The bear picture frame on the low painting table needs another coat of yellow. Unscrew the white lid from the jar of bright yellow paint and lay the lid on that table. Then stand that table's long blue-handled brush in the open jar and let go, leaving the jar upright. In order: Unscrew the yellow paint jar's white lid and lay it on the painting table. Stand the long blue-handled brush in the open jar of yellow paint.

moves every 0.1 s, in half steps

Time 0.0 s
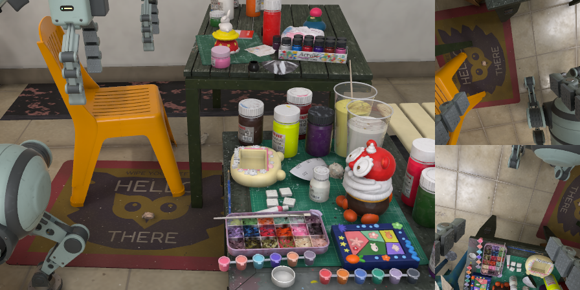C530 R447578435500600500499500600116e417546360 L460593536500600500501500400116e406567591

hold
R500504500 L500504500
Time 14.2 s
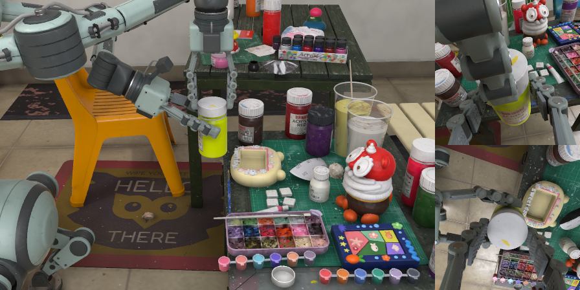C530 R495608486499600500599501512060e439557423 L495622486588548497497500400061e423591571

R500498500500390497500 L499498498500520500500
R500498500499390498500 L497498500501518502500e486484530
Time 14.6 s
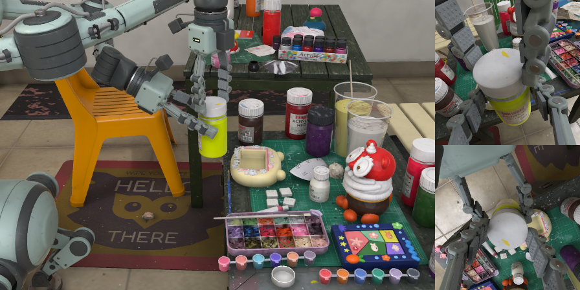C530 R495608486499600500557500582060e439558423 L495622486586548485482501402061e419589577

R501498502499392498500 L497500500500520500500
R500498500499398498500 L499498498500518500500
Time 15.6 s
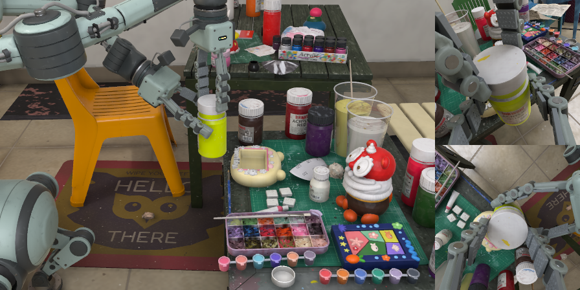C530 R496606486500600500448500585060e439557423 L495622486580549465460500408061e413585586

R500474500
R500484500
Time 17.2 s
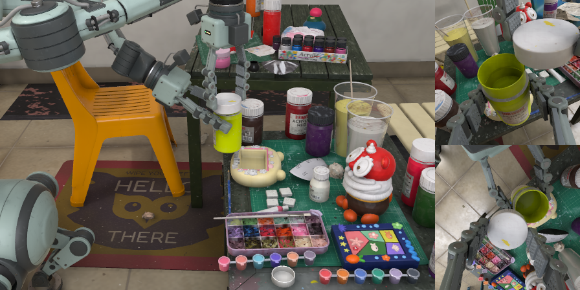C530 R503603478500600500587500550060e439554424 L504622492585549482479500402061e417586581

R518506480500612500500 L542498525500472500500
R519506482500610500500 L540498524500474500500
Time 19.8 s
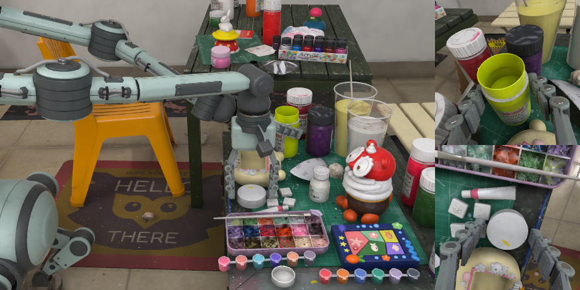C530 R515651465500600500400500501075e438579431 L538639513574549547553500415067e433595543

hold
hold
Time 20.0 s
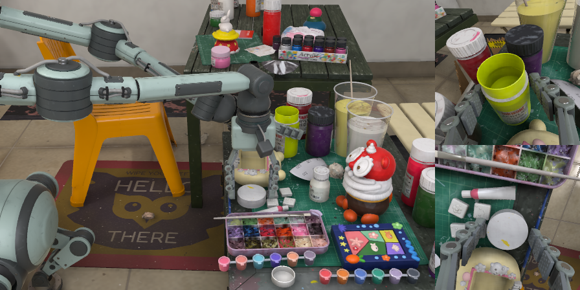C530 R515651465500600500400500501070e438579431 L538639513574549547553500415070e433595543

hold
hold
R500496500 L495496497
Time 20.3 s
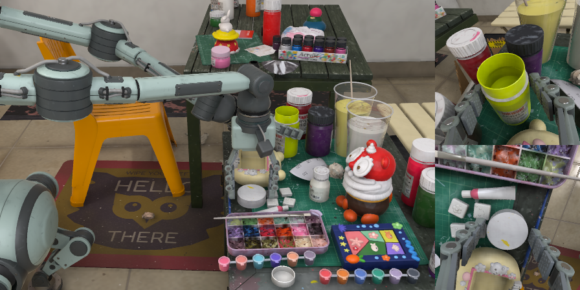C530 R515651465500600500400500501070e438579431 L538639513574549547553500415070e433595543

R500490500 L487490490
R500484500 L475482482500504500500
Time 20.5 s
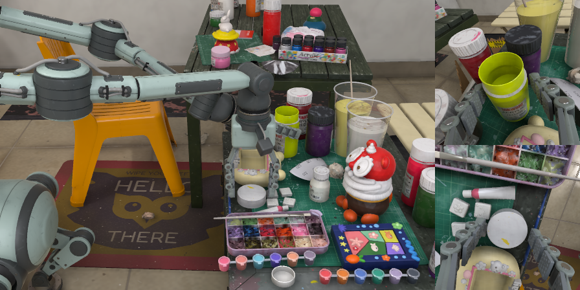C530 R515649465500600500400500501070e438578431 L536638511574549546553500415070e433595543

R499480498500500500494 L463472474500506500500
R496478495 L452460464500510500500
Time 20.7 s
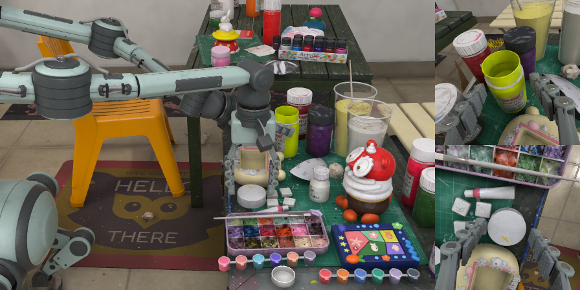C530 R515647465500600500400500501070e439577429 L532634508576549544550500414070e433594546

R492480494500500497484 L445452458500514500500
R487486490 L440448461500518500500e495478541
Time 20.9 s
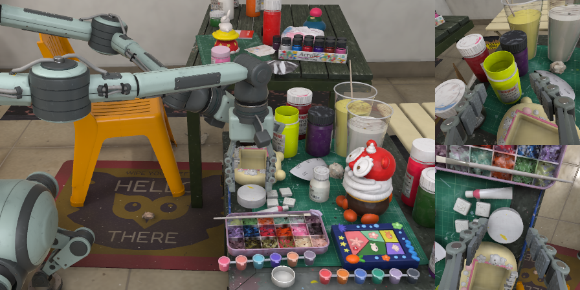C530 R514645464501600500400501501057e439576425 L525629503578549539545500410070e432593550

R480494485500500497478 L439448470501522502500
R476498483500500497500 L442456498501522504500
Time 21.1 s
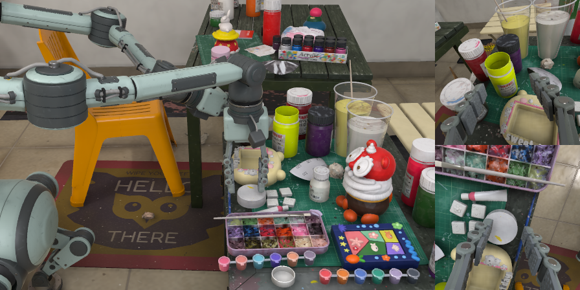C530 R512645462503600499400503501043e439575418 L518623501581549532536500407070e431590555

R475500482500500497479 L446464529499522506500
R473500483502498496500 L450478562499520508500
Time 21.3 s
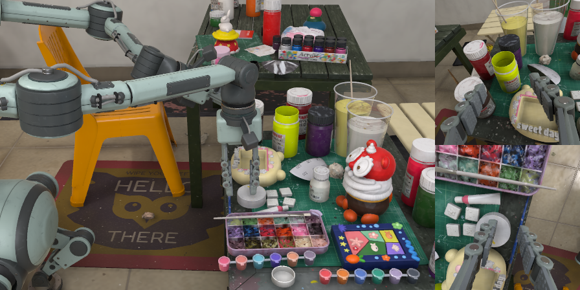C530 R509645461504600500400504501029e439575411 L512619505583551525529500404070e427589564

R475502482502498496483 L453486582498520510500e438474610
R478504482 L454490592499520511500e425472611
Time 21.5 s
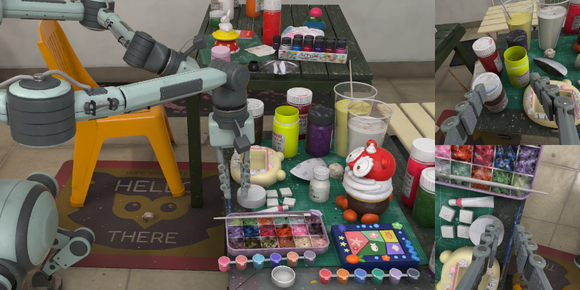C530 R506645459506600500400506501018e438574404 L507618515582554518521501402070e421586577

R480504485500500500492 L454492595499520511500e414470604
R484504490499500498500 L454492595499520511500e405470596
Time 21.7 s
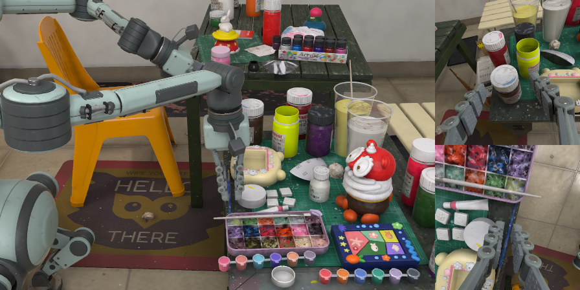C530 R504645457507600500400507501014e438574401 L502617525581557512514501401070e411583588

R489504493 L454490595498520510500e398466586
R495504497 L454490595498518510500
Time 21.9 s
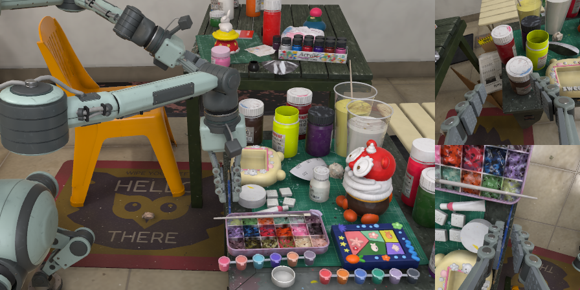C530 R503646456507600500400507501013e437574399 L497616535580560505506501400070e400579598

R499504498 L455490594500518510500
L459490585499518508500
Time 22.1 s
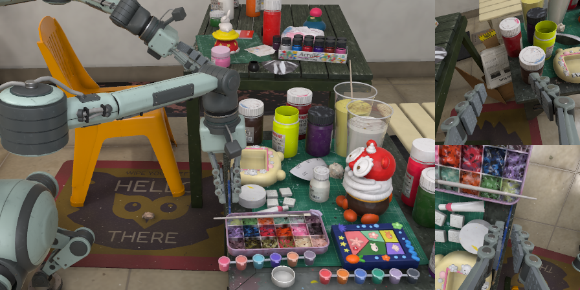C530 R503646456507600500400507501013e437574399 L492615545578563500499501400070e388576605

L466492572498516507500
L477496550499510506500
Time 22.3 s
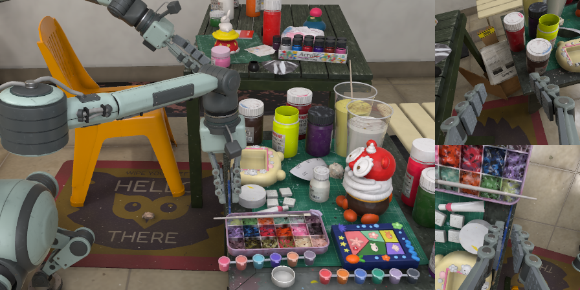C530 R503646456507600500400507501013e437575399 L489614552576564495493500400070e378573609

L485498533501506504500
L493498516
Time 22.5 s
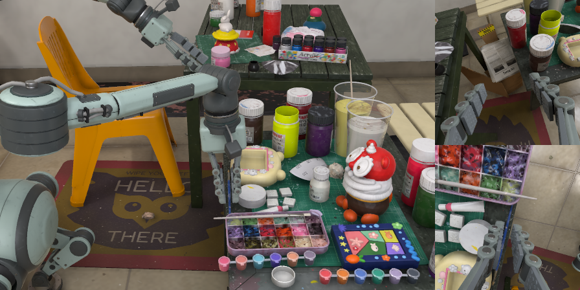C530 R503646456507600500400507501013e437575399 L487614555575565494491500400070e374572611

hold
hold
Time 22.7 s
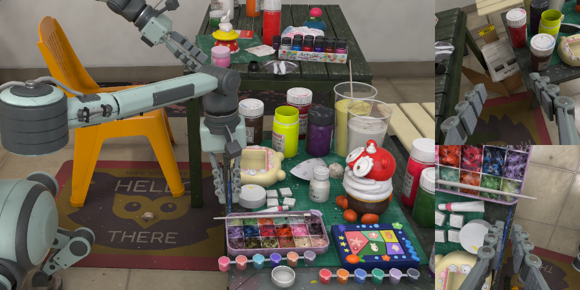C530 R503646457507600500400507501013e437575399 L487614555575565494491500400070e373572611

R500506500
R500514500
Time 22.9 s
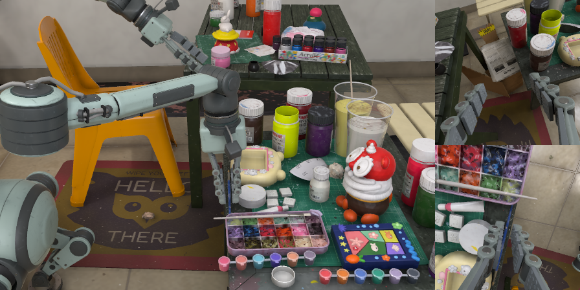C530 R503647457507600500400507501014e437575399 L487614555575565494492500400070e373572611

R500526500
R500530500
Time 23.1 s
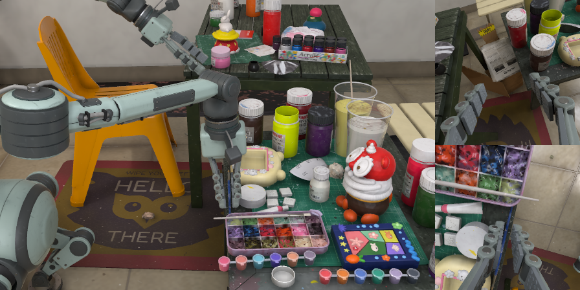C530 R503650456507600500400507501014e437576399 L487614555575565494492500400070e373572611

R500528500
R500522500
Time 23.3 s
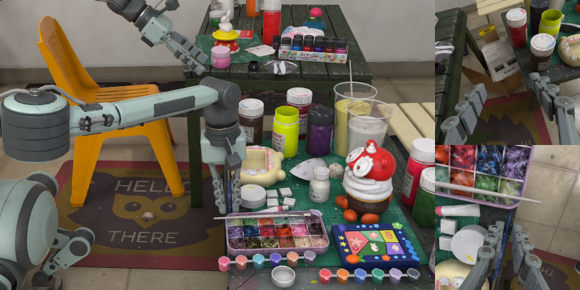C530 R503653456507600500400507501013e437578400 L487614555575566494492500400070e373572611

R500516500
R501510502502500499487
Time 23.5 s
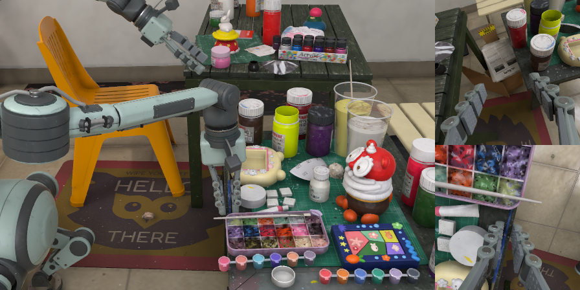C530 R503653456507600500400507500014e437578400 L487613555575565494492500400070e373572611

R501512502 L500502500
hold
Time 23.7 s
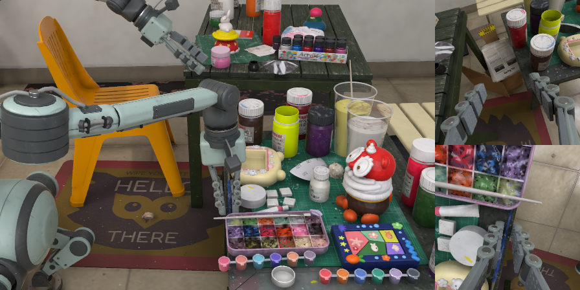C530 R503653456507600500400507500014e437578399 L487613555575565494492500400070e373572611

R501514502
hold
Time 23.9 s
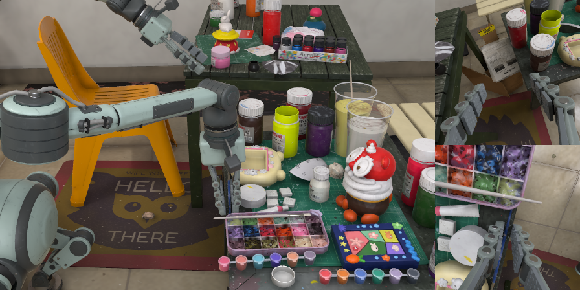C530 R503653456508600500400508500013e437578399 L487613555575565494492500400070e373572611

R501510502
R501504502
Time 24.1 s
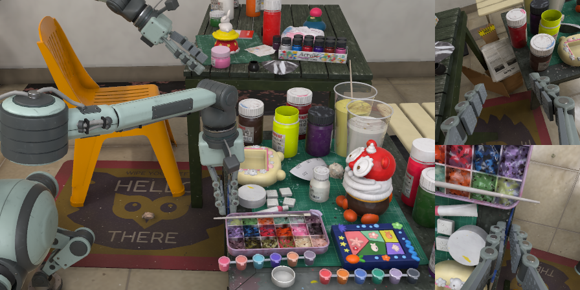C530 R502653457507600500400507500004e437578399 L487613555575565494492500400070e373572611

R504488505
R508466506
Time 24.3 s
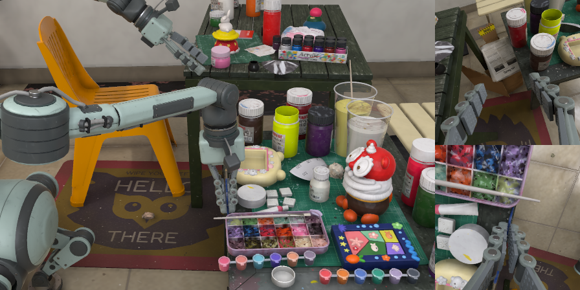C530 R503652457507600500400507500003e437578399 L487614555575566494492500400070e373572611

R505438512497498497500
R504422515493494495500 L500500500
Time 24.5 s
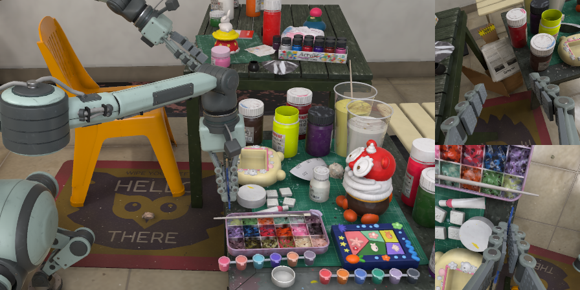C530 R503644458509600499400509499003e437575399 L487614555575565494492500400070e373572611

R511412520487484487500
R520408525482474481500
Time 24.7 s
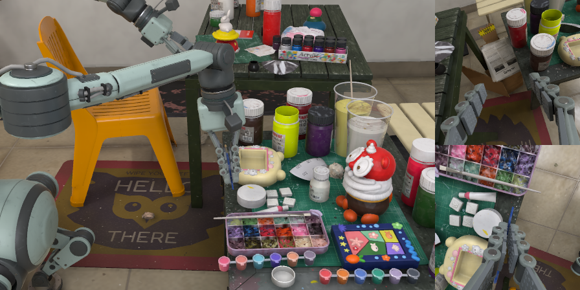C530 R505634461515599494401514491003e438569401 L487614555575565494492500400070e373572611

R527408530476464473500
R532410536470460470500
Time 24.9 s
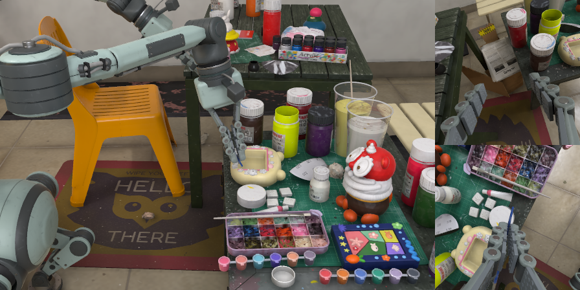C530 R508624464526596488406523475003e438563404 L487614555575565494492500400070e373572611

R533410537469458469500
R533410537471458467500
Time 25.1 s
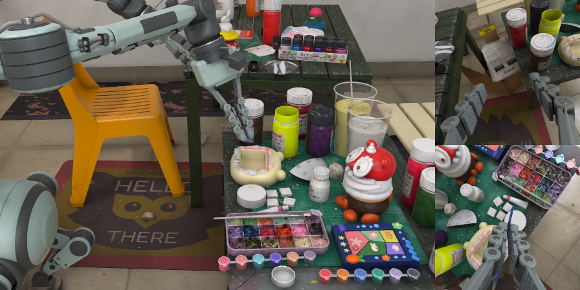C530 R512614468540590482415529457003e439557409 L487614555575566494492500400070e373572611

R533412537471458467500
R536414540471456467500
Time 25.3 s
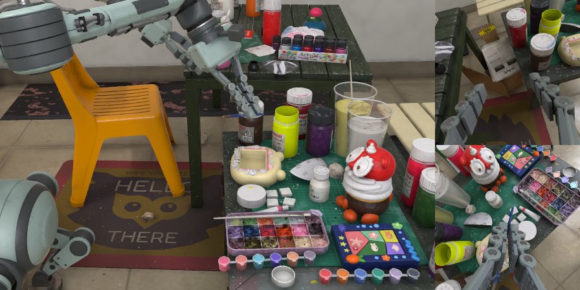C530 R515604473554582480427533440003e438551412 L487614555575565494492500400070e373572611

R541426547471456467500
R544442557472458469500
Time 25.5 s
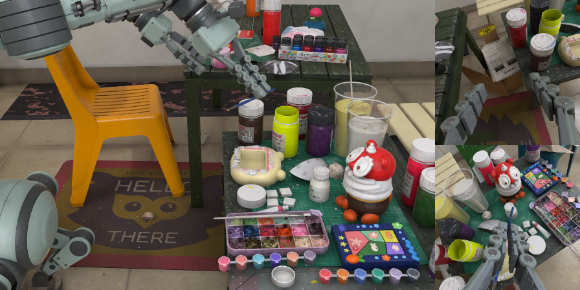C530 R520597478567572481442534426003e437547415 L487614555575565494492500400070e373572611

R550458568471458467500e497480549
R554470575471456467500
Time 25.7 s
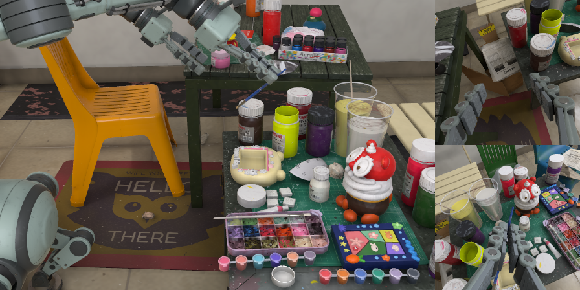C530 R526592486577561485459530414003e437545420 L487614555575566494492500400070e373572611

R556476578471456467500
R555478579471456467500
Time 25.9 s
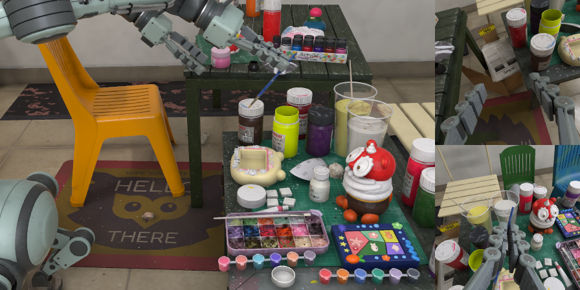C530 R532590495586550491477523406003e436545426 L487614555575566494492500400070e373572611

R556478581471456467500
R555480579472458469500
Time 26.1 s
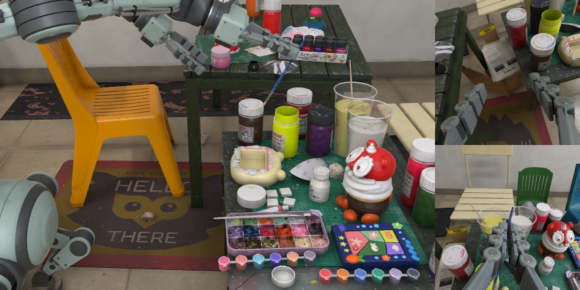C530 R538587504592539501495514401003e436547431 L487614555575566494492500400070e373572611

R546488568477462472500
R536494553481468477500
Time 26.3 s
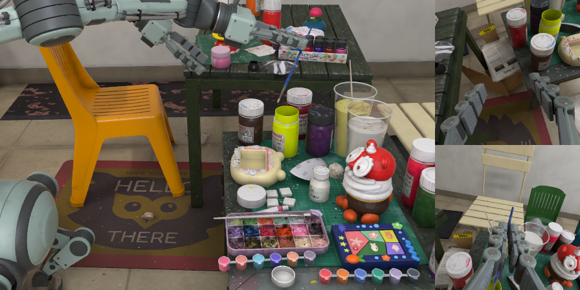C530 R543586511595530510509505401003e436550436 L487614555575566494492500400070e373572611

R525500534489480486500
R512506518495490494500
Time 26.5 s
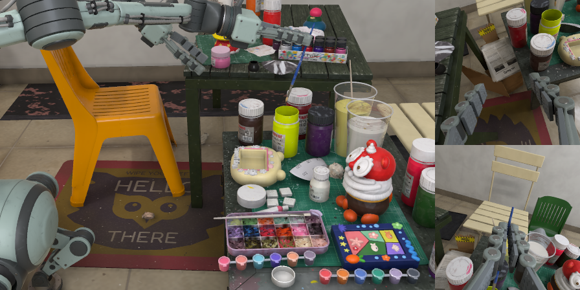C530 R545586514595527515515500401003e436552438 L487614555575566494492500400070e373572611

hold
hold
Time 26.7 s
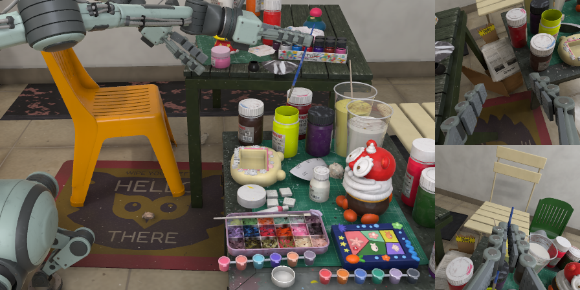C530 R545586514595526516516500401003e436552439 L487614555575566494492500400070e373572611

R502502499500500500500
hold
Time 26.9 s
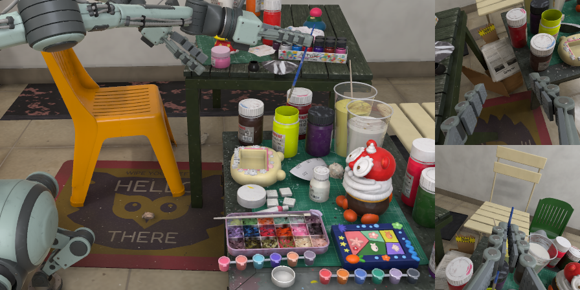C530 R545586514595526516516500401003e436552439 L487614555575565494492500400070e373572611

hold
R500508500
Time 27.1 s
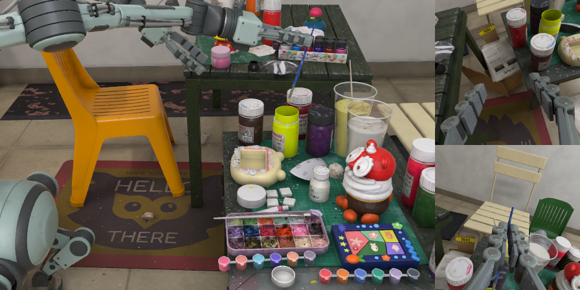C530 R545586514595526516516500401003e436553439 L487614555575565494492500400070e373572611

R499518498
R497534500
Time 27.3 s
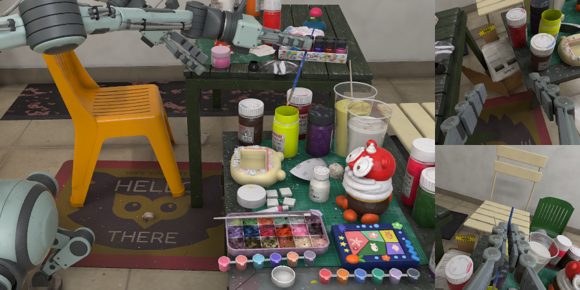C530 R545589514595526516516500401003e436554439 L487614555575565494492500400070e373572611

R497548500e501522502
R494562499e502526506
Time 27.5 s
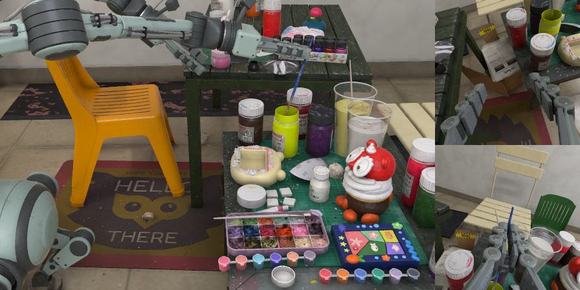C530 R545595514595526516516500401003e437556439 L487614555575566494492500400070e373572611

R493570498e501532502
R492572499e503538503
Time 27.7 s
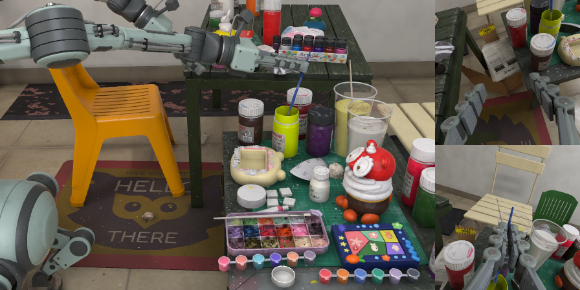C530 R544603514595526516516500401003e437560439 L487614555575565494492500400070e373572611

R492568499e500536503
R492560499
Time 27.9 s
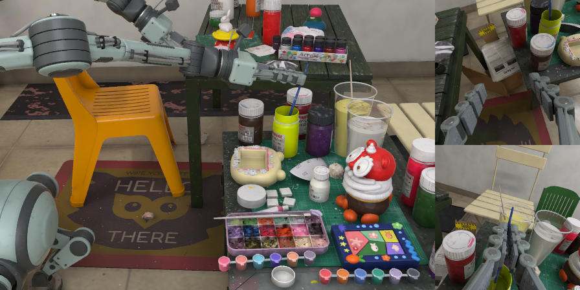C530 R543610514595526516516500401003e437564440 L487614555575566494492500400070e373572611

R492550499
R494536499
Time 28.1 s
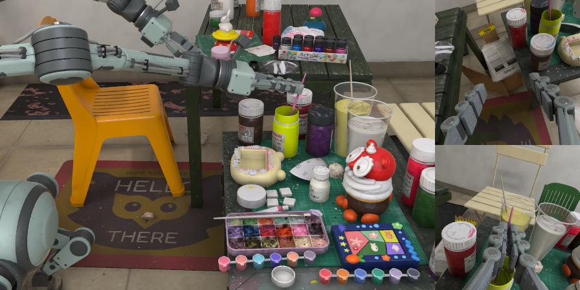C530 R542615514595526516516500401003e437567440 L487614555575566494492500400070e373573611

R497526500
R499516498
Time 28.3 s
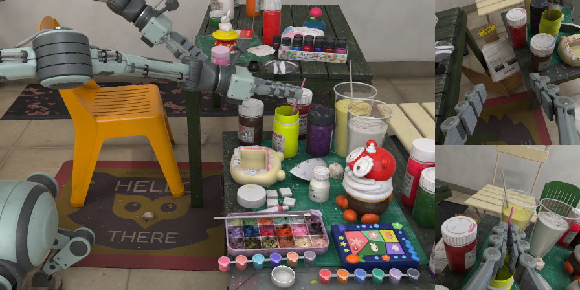C530 R542618514595526516516500401003e437569440 L487614555575566494492500400070e373573611

R500508500500500500524
R500504500
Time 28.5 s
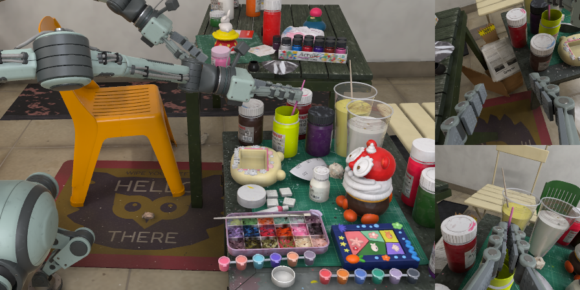C530 R542618514595526516516500401003e437570441 L487614555575565494492500400070e373573611

hold
hold
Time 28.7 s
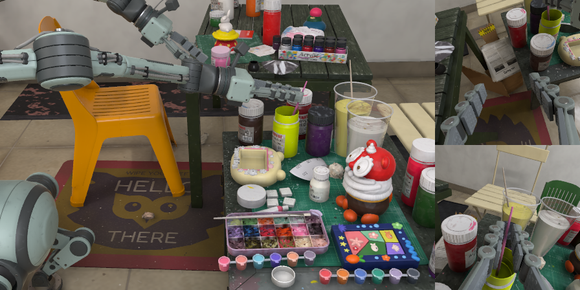C530 R542618514595526516516500401019e437570441 L487614555575565494492500400070e373573611

hold
hold
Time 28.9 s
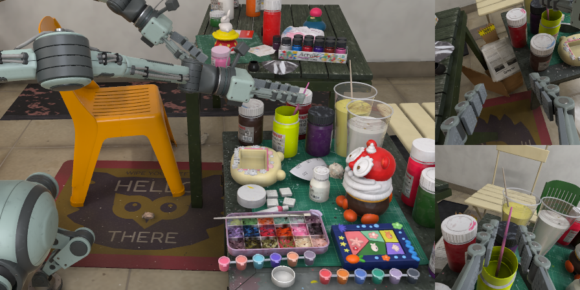C530 R542618514595526516516500401030e437570441 L487614555575565494492500400070e373573611

hold
hold
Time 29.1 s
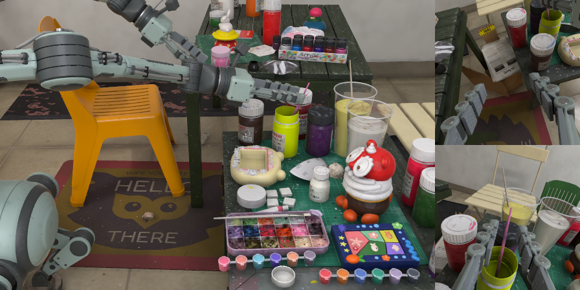C530 R542618514595526516516500401030e437570441 L487614555575566494492500400070e373573611

hold
R493498498500500500504
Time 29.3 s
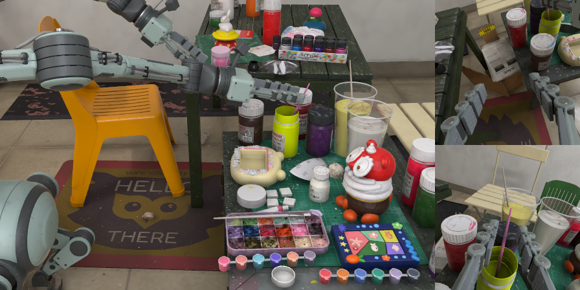C530 R542618514595526516516500401030e437570441 L487614555575566494492500400070e373573611

R485494497500500500516
R471486496
